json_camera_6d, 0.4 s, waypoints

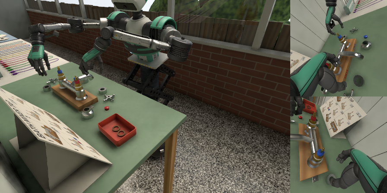R -546 -143 956, 6 81 58, 8 57 -82, 56, tips 15 11 125, 24 82 125, 7 83 125, -10 40 66, -21 39 59. L -264 -127 893, 3 82 57, 100 -7 5, 56, tips 15 -12 124, 24 -82 125, 6 -82 125, -10 -40 66, -22 -39 59. Base. Camera 1380, -4 -82 -56
{"right": {"position": [-0.546, -0.143, 0.956], "rotation": [0.995, -0.095, 0.028, 0.078, 0.572, -0.816], "gripper": 0.056, "thumb": [0.015, 0.011, 0.125], "index": [0.024, 0.082, 0.125], "middle": [0.007, 0.083, 0.125], "ring": [-0.010, 0.040, 0.066], "little": [-0.021, 0.039, 0.059]}, "left": {"position": [-0.264, -0.127, 0.893], "rotation": [-0.085, -0.566, 0.820, 0.996, -0.072, 0.053], "gripper": 0.056, "thumb": [0.015, -0.012, 0.124], "index": [0.024, -0.082, 0.125], "middle": [0.006, -0.082, 0.125], "ring": [-0.010, -0.040, 0.066], "little": [-0.022, -0.039, 0.059]}, "base": [0.000, 0.000, 0.000]}

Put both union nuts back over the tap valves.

{"right": {"position": [-0.580, -0.077, 1.008], "rotation": [0.996, -0.080, 0.035, 0.074, 0.566, -0.821], "gripper": 0.056, "thumb": [0.015, 0.010, 0.124], "index": [0.024, 0.082, 0.125], "middle": [0.007, 0.083, 0.125], "ring": [-0.010, 0.040, 0.066], "little": [-0.021, 0.039, 0.059]}, "left": {"position": [-0.242, -0.062, 0.961], "rotation": [-0.073, -0.562, 0.824, 0.997, -0.075, 0.037], "gripper": 0.056, "thumb": [0.015, -0.012, 0.124], "index": [0.024, -0.082, 0.125], "middle": [0.006, -0.082, 0.125], "ring": [-0.010, -0.040, 0.066], "little": [-0.021, -0.039, 0.059]}, "base": [0.000, 0.000, 0.000]}
